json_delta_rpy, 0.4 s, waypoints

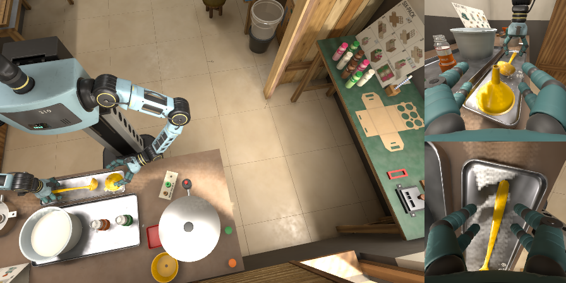R 272 -224 28, 1 -4 -100, -98 -17 0, 56, tips 19 -36 131, 19 36 131, -19 34 131, -19 -35 131. L 262 92 83, 34 -94 -7, -94 -34 0, 80, tips 19 48 131, 19 -48 131, -19 -47 131, -19 48 131. Base. Camera 593 510 1192, -35 7 -93, 19 98 0

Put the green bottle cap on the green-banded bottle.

{"right": {"position": {"x": -1.1, "y": 2.9, "z": 59.5}, "rotation": {"roll": -0.1, "pitch": 0.0, "yaw": 0.0}, "thumb": {"thumb_x": 0.0, "thumb_y": -0.2, "thumb_z": 0.0}, "index": {"index_x": 0.0, "index_y": -0.5, "index_z": -0.6}, "middle": {"middle_x": 0.0, "middle_y": 2.0, "middle_z": 0.1}, "ring": {"ring_x": 0.0, "ring_y": -1.3, "ring_z": 0.0}}, "left": {"position": {"x": -14.7, "y": 39.8, "z": 2.7}, "rotation": {"roll": -0.2, "pitch": -0.1, "yaw": -0.1}, "grip": 0.71, "thumb": {"thumb_x": 0.1, "thumb_y": -0.2, "thumb_z": 0.0}, "index": {"index_x": 0.0, "index_y": 0.4, "index_z": 0.0}, "middle": {"middle_x": 0.0, "middle_y": -0.7, "middle_z": -0.6}, "ring": {"ring_x": 0.0, "ring_y": 0.0, "ring_z": -0.5}}, "base": {"forward": 0.0, "left": -0.1, "turn_left": 0.0}}
